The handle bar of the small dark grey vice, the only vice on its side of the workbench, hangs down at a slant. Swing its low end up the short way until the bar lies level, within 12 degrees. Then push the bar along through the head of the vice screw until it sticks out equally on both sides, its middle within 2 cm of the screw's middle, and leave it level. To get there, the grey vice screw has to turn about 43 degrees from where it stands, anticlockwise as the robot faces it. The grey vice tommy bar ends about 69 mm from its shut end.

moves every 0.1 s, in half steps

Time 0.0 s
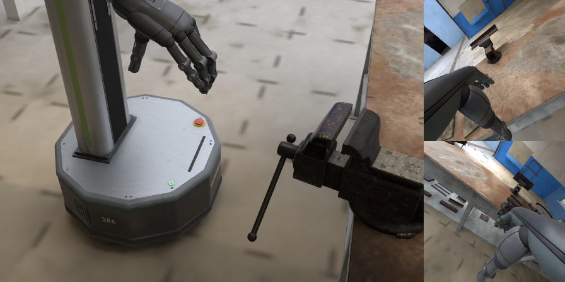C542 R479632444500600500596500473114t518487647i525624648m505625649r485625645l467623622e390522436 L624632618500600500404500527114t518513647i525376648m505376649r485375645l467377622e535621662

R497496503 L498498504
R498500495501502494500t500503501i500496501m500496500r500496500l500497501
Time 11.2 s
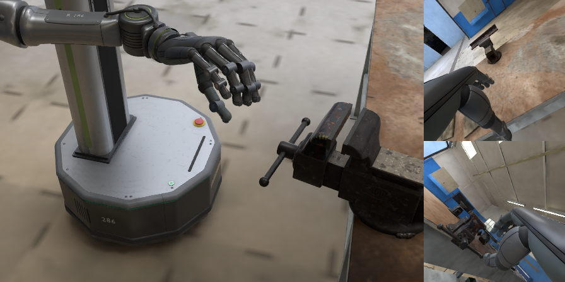C542 R507638427545559433555422469054t517520648i525591649m504592649r485592645l467595630e383621484 L624632618500600500404500527114t518513647i525376648m505376649r485375645l467377622e535621662

hold
hold
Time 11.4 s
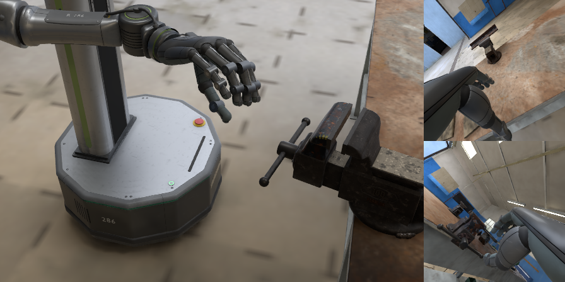C542 R507638426545559433555422469054t517520648i525591649m504592649r485592645l467595630e383621484 L624632618500600500404500527114t518513647i525376648m505376649r485375645l467377622e535621662

done
